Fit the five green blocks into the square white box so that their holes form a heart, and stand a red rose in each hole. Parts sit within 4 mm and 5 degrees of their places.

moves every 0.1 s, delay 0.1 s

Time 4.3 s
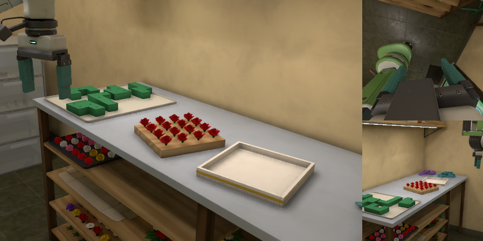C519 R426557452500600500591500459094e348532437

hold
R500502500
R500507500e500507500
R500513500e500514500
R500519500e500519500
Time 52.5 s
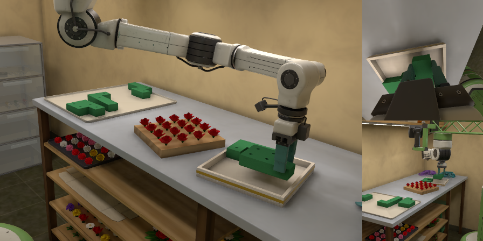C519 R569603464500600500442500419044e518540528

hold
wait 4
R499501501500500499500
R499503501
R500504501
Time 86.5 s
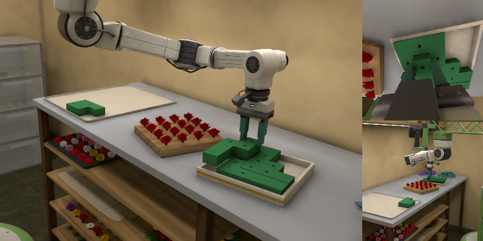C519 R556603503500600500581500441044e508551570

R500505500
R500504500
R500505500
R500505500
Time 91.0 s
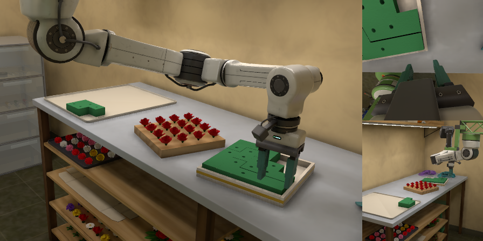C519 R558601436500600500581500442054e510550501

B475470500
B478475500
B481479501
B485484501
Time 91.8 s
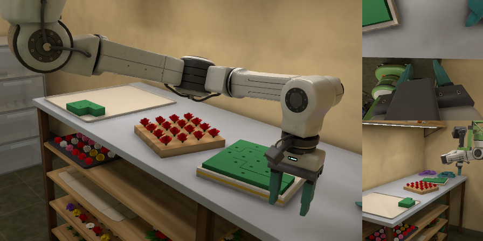C519 R558601415500600500582500442054e510550481

hold
hold
R495501510500502500504
R490501522500505500500
R484501536500508500500
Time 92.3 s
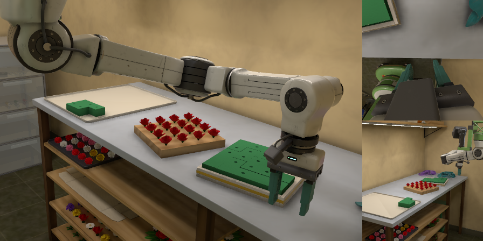C519 R558602416500600500581500441054e509550483

R479500544500511500500e476501542
R476500549500512500500
R476500549500511500500
R476500548500511500500
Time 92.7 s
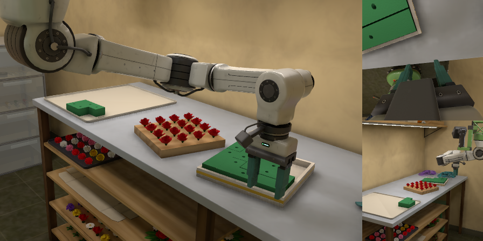C519 R547602437501600500570500428058e495552504

R475500548500512501500e464498538
R475500548500512501500e462496536
R475499548500511500500e460497533
R474499548501511500500e457497531
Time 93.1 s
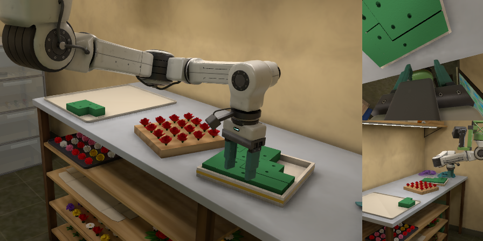C519 R536602457500600499556499417058e477552519

R474499547501511501500e456496528
R473500547500512501500e454496525
R473500547500512500500e451496523
R473499547500511500500e452494519
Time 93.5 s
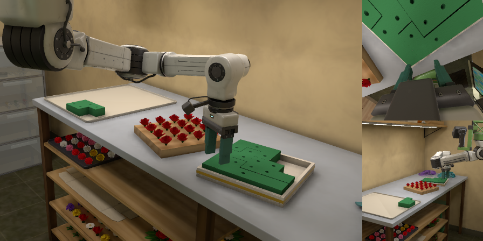C519 R524602478500600500541500409058e457550530

R472500546500511501500e452493516
R471500545500511501500
R471499545501512500500
R471499545501512500500
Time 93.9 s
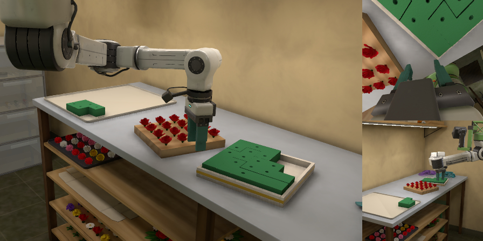C519 R511602497500600500525500403058e435548535

R470500545500511500500e452490504
R470500545500511500500
R469500545500512500500
R469500544500512500500
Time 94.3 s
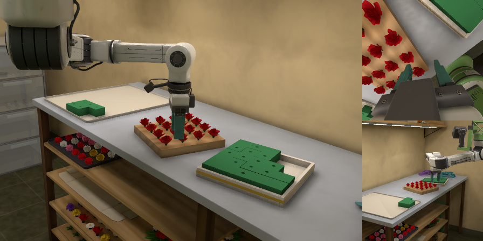C519 R498602516500600500508500400058e415545535

R469499544501511500500
R468499543501511500500e465491494
R467500543500512501500e467492493
R467500543500512501500e470494492
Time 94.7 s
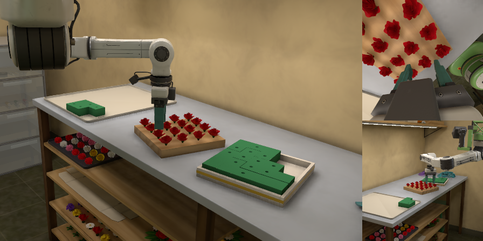C519 R483602535500600500491500400058e399542532

R467500542500512500500e473494492
R466500542501512500500e475493492
R466499542501511500500e478501491
R466499541500511500500e482506491
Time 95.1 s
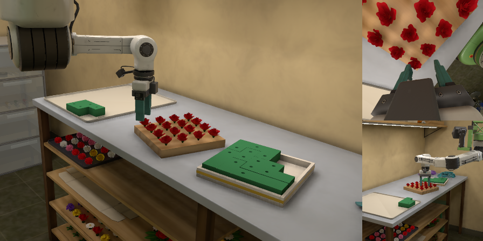C519 R468602553500600500473500404058e388540528

R465500541500512500500e485506492
R464500541501512500500
R464500540501512500500
R464499540500511500500
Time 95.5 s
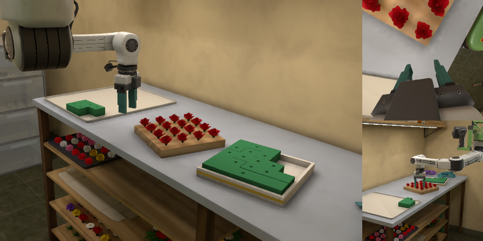C519 R452602570500600500457500410058e383542525

R463499539500511500500e496494499
R463500539501512500500e498494500
R462500538501512501500e501495501
R462501538501512501500e505500503
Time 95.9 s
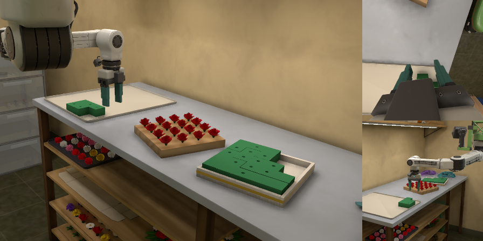C519 R435602587500600500442500418058e382540525

R464504536501511500500e508507503
R475510525500508500500
R487514513500504500500
R495512506501502500500
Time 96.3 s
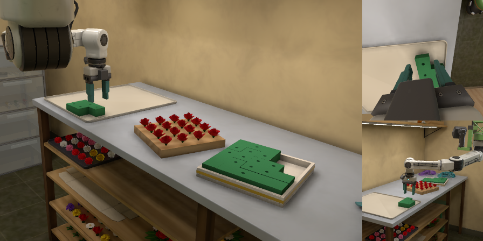C519 R422605599500600499432500427058e386542526

R498506503
R500502501
hold
hold
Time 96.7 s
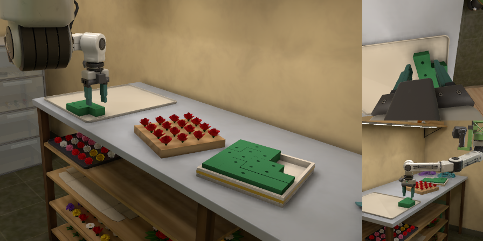C519 R421608601500600500431500428058e386543526

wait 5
R500500499
hold
hold
hold
R501500499
R501503499
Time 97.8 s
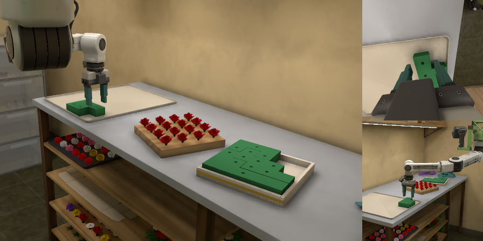C519 R421608601500600500431500428058e386544526

R501505498
R501505498
R500505499
R500505500
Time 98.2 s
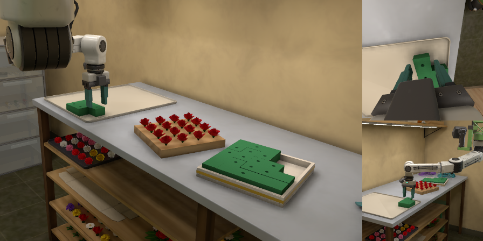C519 R421610600500600500431500428058e386545526

R500505500500500501482
R500504500
R500503500500500500500
hold
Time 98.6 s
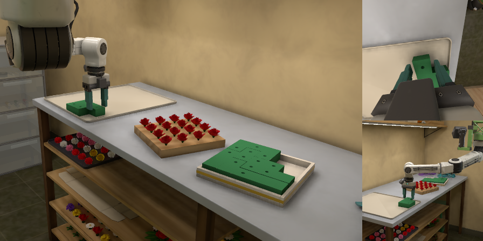C519 R421612600500600500431500428058e386546526

hold
hold
hold
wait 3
R500493500
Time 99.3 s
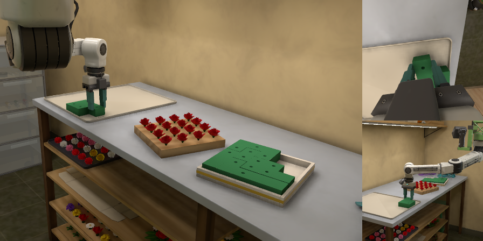C519 R421612600500600500431500428044e386546526

R500485500
R500477500
R501473498
R510469491500503500500
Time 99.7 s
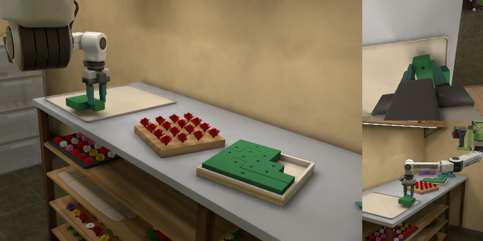C519 R422603600500600500431500428044e385542526

R521470482500506500500
R532480473500508500500
R539492466499510500500
R542498464499511500500e501502500
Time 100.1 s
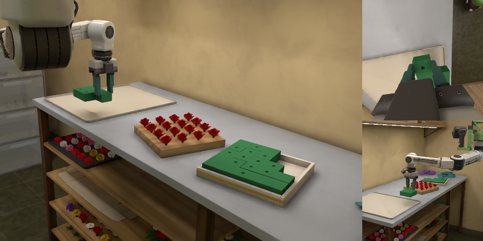C519 R434595589500600500423500436044e383540525

R542500464500511500500
R542500464500511500500
R543500463499512499500
R542500464499512499500e514502506
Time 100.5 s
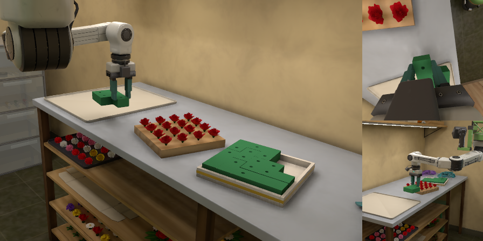C519 R453595574500600500413500450044e386542526

R542500464499511500500
R542500464500511500500
R542500464500511500500
R542499464500511500500
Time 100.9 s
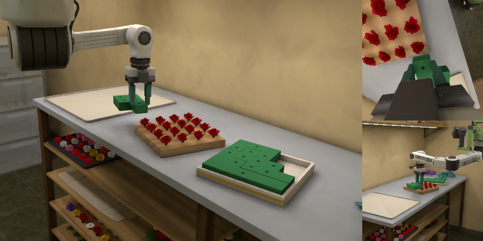C519 R472595559500600500406500466044e395543530

R542499464500511500500e530500509
R542500464499511500500e533498509
R542500464499512500500
R542500464500512500500
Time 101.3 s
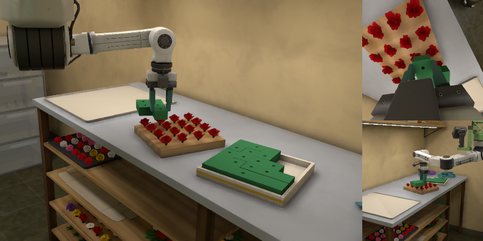C519 R491595544499600500402499482044e409543534

R542499464500511499500
R542500464500511499500e540498503
R542500464500511500500
R542499464500511500500
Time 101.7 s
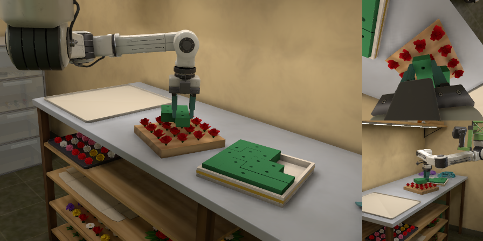C519 R510595529500600500400500499044e428543536

R542499464500511500500
R541500464500511500500
R542500464500512499500e548497490
R542499464500512499500e546496488
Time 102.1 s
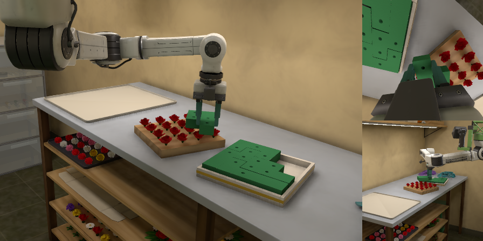C519 R528595514500600500401499517044e449542534

R542499464500511499500e546496485
R542500464500511500500
R542500464500511500500
R542500464500511499500
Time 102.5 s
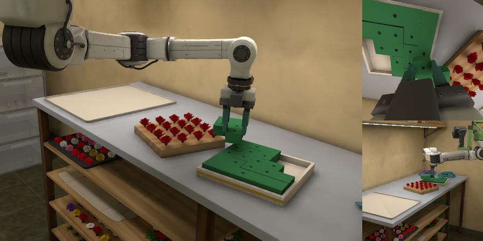C519 R547595499499600500406499533044e470541526

R541499464500511499500
R541499464500511500500e542493470
R542500465500511500500e542492466
R542502465500511499500e540494463
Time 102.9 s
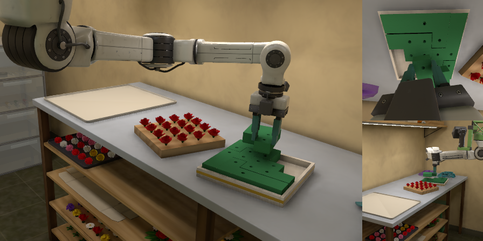C519 R566595484499600500412499548044e489539513

R539506466500511499500e535499462
R527511477500507499500e523508471
R514515488500504499500
R506513496
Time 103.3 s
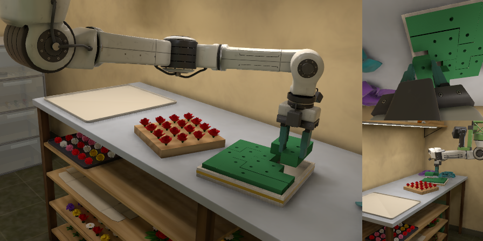C519 R578599474500600500419500558044e500541501

R503508497
hold
hold
hold
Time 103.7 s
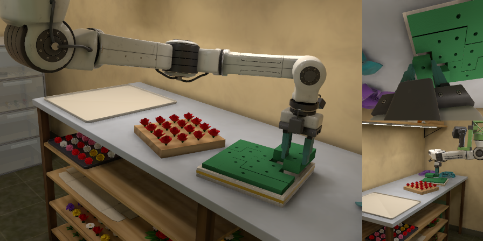C519 R579602473500600500419500558044e501542500

hold
hold
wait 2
R499500501504500497500
R498500501506500495500
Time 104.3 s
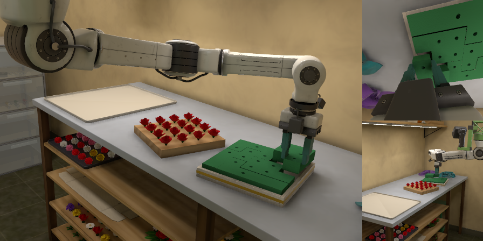C519 R579602473500600500419500558044e501542500

R498500500504500497500
R499500500502500499500
hold
hold
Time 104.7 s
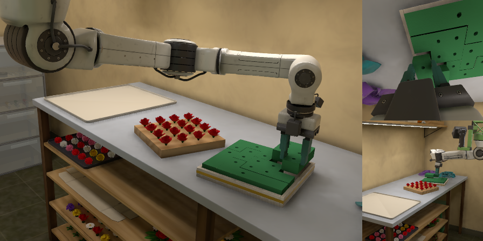C519 R578602473504600506419500558044e500542502

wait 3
R500501500
R500503500
R500505500
R500505500
R498505500
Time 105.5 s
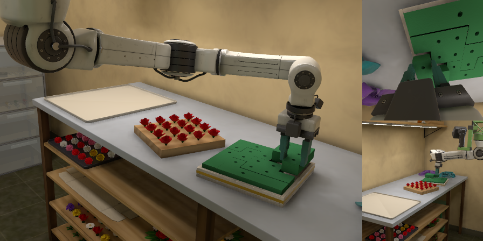C519 R578603473504600506419500558044e500543502

R496504499
R496503499
R498504500
R499505500
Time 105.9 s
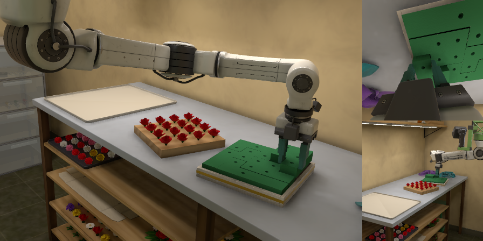C519 R577605473505600506419500558044e499544502

R500506500
R500505500
R500505500
R500504500
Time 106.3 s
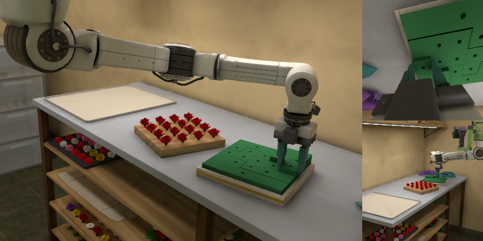C519 R577608473504600506419500558044e499545502

R500504500500500500510
hold
hold
hold
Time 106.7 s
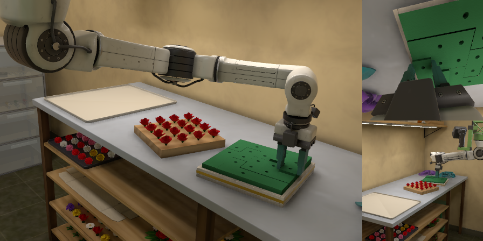C519 R577609473504600506419500558044e499546502

hold
hold
hold
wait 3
R499495499497500502500
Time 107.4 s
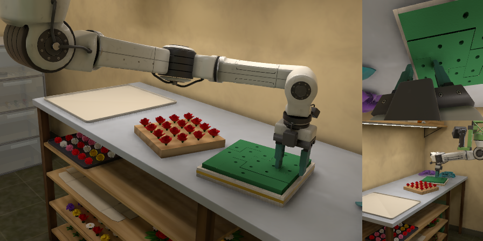C519 R577609473504600506419500558054e499546502

R498489498494500505500
R499483498495500504500
R497480501498499501487
R484483509500494500500e487493518
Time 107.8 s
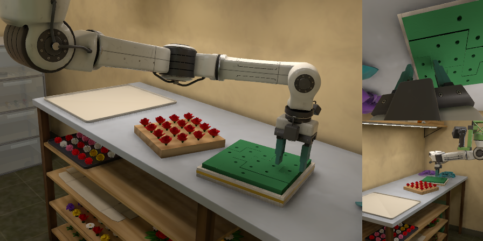C519 R577604473500600500419500558054e499544502

R469489517500489500500e475498530
R459496522500485500500e467503535
R455499525500483500500e462506535
R453500526500482501500e458508533
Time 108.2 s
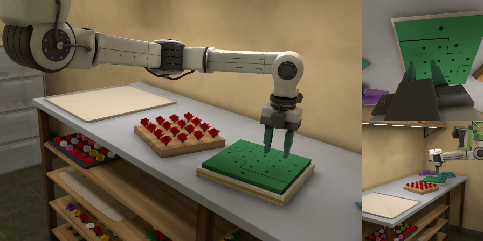C519 R563600480501600500410500543041e485544516

R453500526500482501500e456508530
R453500525500482501500e455508527
R453500525499482501500e454507524
R453500526499483500500
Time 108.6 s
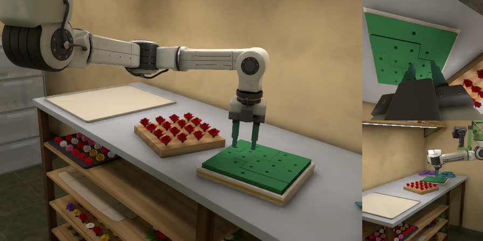C519 R542600491500600501402500518041e465548527

R453500526500483500500
R453500526500482501500
R454500525500482501500
R454500526500483501500e449503509
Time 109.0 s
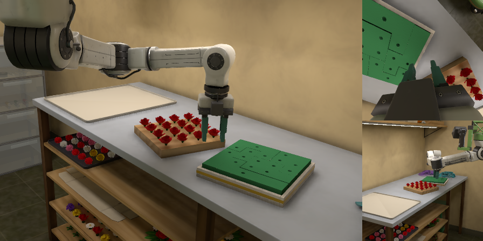C519 R522600501501600500400501491041e443551533

R454500526500483501500e448502506
R454500526500482501500e446503503
R456500524500483500500
R466502518500488500500
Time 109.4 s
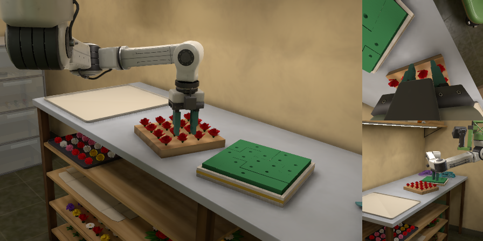C519 R504600511500600500405500468041e425552534

R479505511500492501500
R489505506500496501500
R494502503500498500500
hold
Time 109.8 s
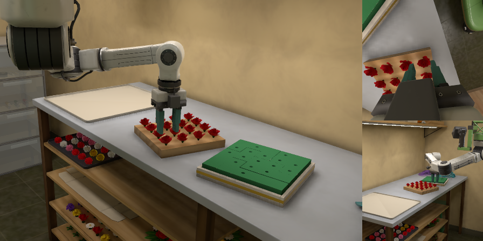C519 R493602516500600500410500456041e412554532

R499500500
R500500500
hold
hold
R500509500
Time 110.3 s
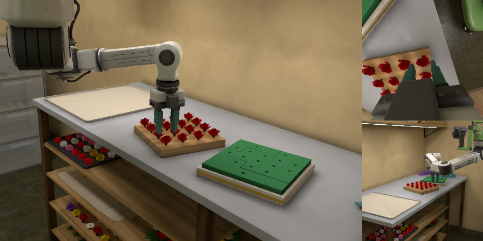C519 R492602516500600500411500455041e412554532

R500517499500500500497
R500518499
R500514500
R500508500
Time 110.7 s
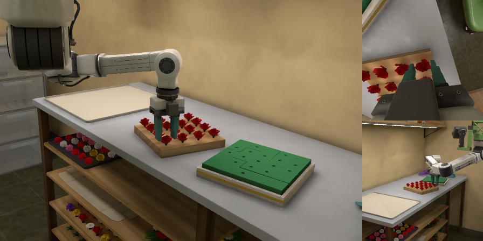C519 R492609516500600500411500455041e411558531

hold
R500500500500500500497
hold
R500499500500500500497
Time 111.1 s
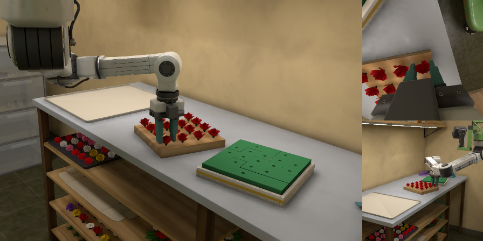C519 R492610516500600500411500455035e411559531

R500499499
R500500499500500500497
R500500500
R500500500500500500497
